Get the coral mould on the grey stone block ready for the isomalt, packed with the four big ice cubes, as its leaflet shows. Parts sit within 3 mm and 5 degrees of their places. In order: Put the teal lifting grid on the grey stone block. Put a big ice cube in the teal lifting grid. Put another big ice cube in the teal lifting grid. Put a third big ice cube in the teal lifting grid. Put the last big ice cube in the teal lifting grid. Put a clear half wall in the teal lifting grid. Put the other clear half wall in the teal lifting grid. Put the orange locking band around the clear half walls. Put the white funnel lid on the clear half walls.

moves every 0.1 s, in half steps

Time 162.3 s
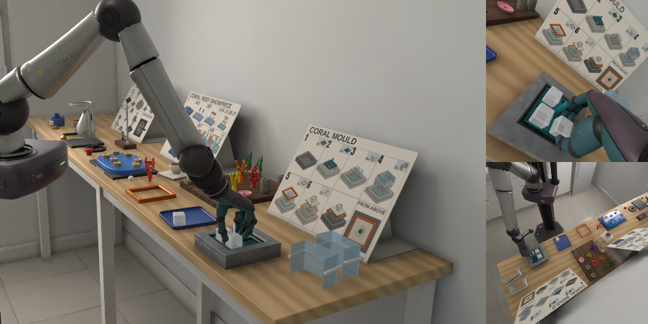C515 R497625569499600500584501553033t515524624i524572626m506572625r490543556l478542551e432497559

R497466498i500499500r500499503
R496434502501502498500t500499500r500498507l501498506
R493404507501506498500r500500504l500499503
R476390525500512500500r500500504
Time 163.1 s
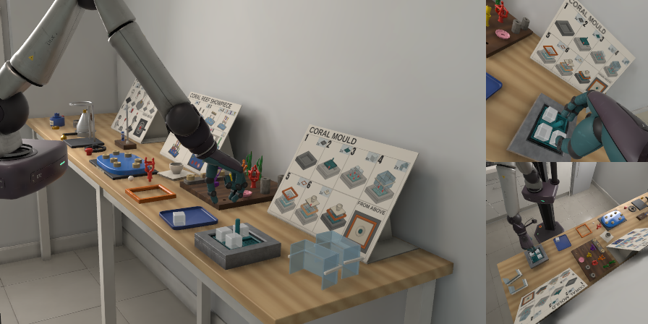C515 R491603577500600500589500546033t515523624i524571626m506571625r490541564l478539558e414480567

R409522605500516500500r500499501e464484591
R410536604499516502500r500499501e467498629
R408542607500516500500e462510648
R410542608500518500500
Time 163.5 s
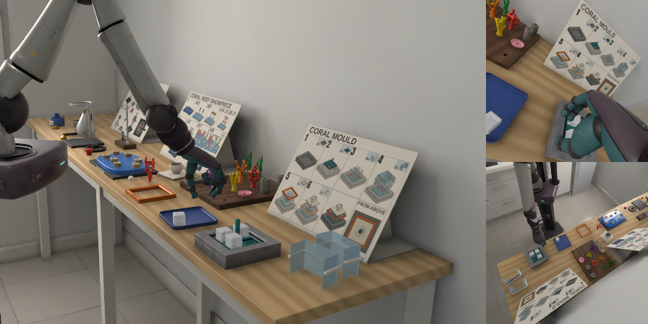C515 R475607596500600500593500537033t515523624i524571626m506571625r490540566l479539559e408478584

R415538600498516499500
R426532587498516499500
R440526569
R454520551501508498500
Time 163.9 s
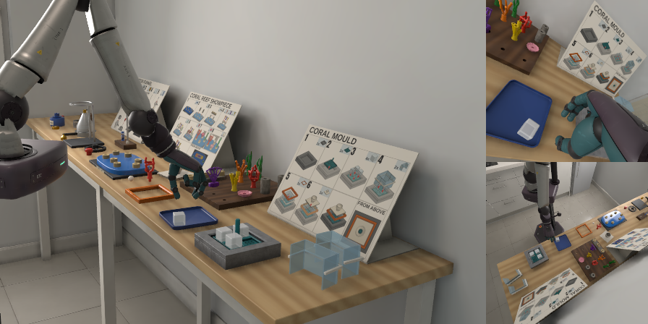C515 R462613611500600499596500529033t515523624i524571626m506571625r490540566l479539559e399482606

R473512530
hold
R493500503500502500500
hold
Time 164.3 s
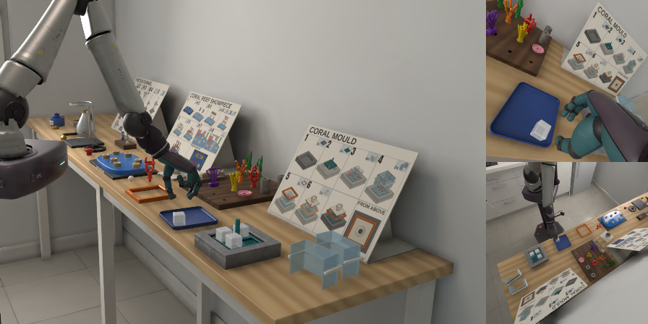C515 R459614615501600500596499527033t515523624i524571626m506571625r490540566l479539559e396484611

hold
hold
B501498504
B504493513
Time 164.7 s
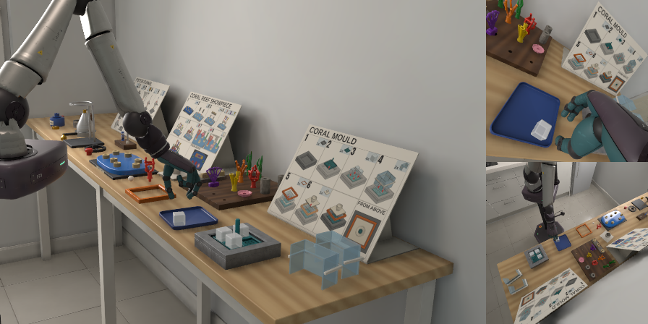C515 R459614615500600500596500528033t515523624i524571626m506571625r490540566l479539559e395484611

B509485526
B514477539
B518469550
R499500497 B521464561
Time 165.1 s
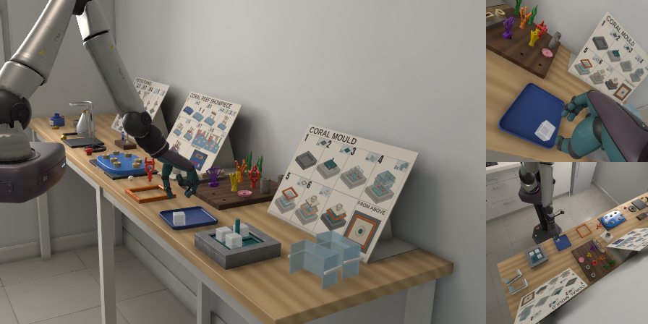C515 R457614617500600500592500539033t515523624i524571626m506571625r490540566l479539559e395483607

B524460569
B527457576
B529454579
B530453581
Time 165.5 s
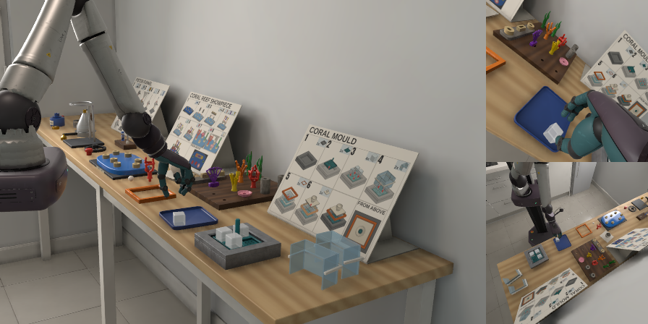C515 R454614621501600500582500558033t515523624i524571626m506571625r490540566l479539559e395484598

B530454581
B528456578
B526459572
B523463564
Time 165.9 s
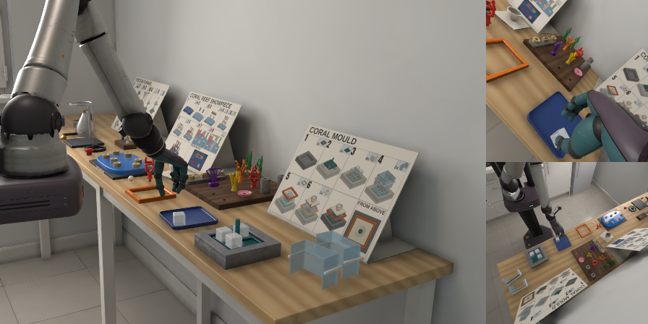C515 R449614625500600500568500574033t515523624i524571626m506571625r490540566l479539559e397484589

B519468555
B515475543
B510482531
B506490518
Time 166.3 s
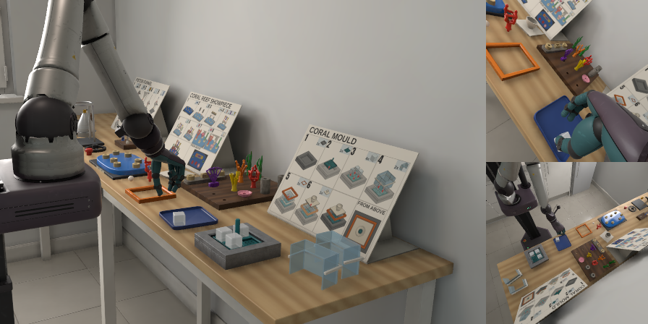C515 R447615626500600500559500581033t515523624i524571626m506571625r490540566l479539559e399484584

hold
hold
hold
hold
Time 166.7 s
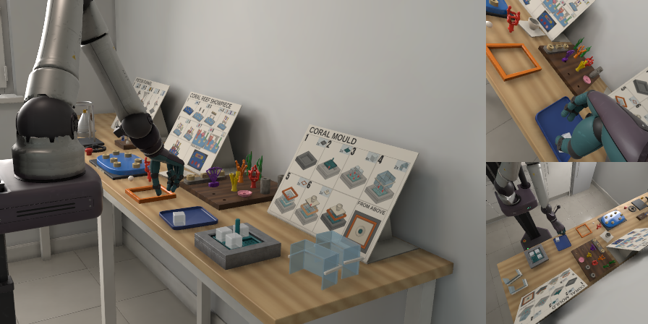C515 R446614626501600500558500581033t515523624i524571626m506571625r490540566l479539559e399484583

hold
R507498490500510500500t500495500i500505500m500505500
R514498486500522500500
R525498476500538500500
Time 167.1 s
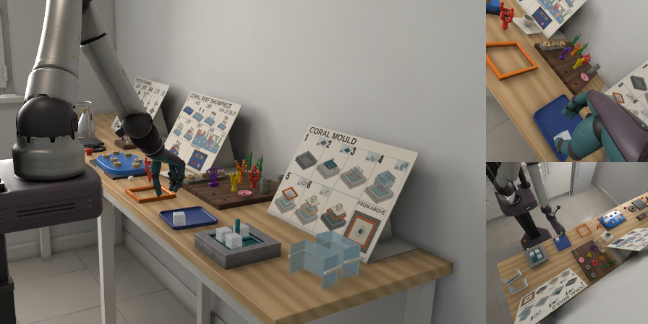C515 R448614625500600500563500577042t515519624i524575626m506575625r490540566l479539559e398484584

R535498468500550500500m500502500
R543498461500560500500
R545498458500566500500
R544498459500564500500
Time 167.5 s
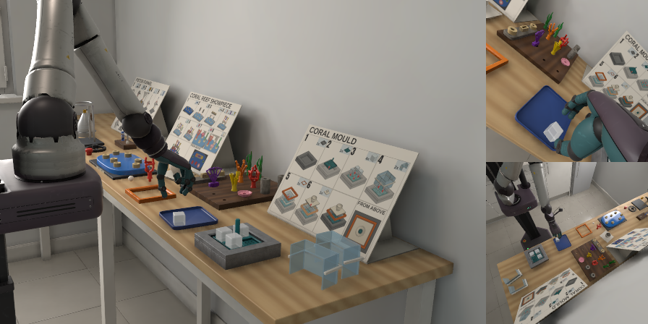C515 R455614620500600500585500553043t515518624i524576626m506576625r490540566l479539559e392487586

R539498463500558500500
R531498470501548498500
R524498478501536498500
R514498486501522498500
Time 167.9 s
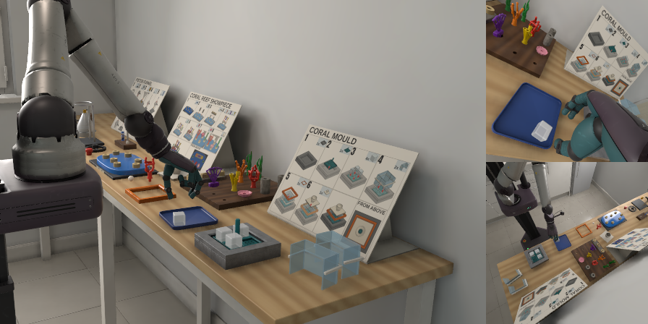C515 R459614616500600500595500532043t515518624i524576626m506576625r490540566l479539559e385491589

hold
R503500495500504500500
hold
hold
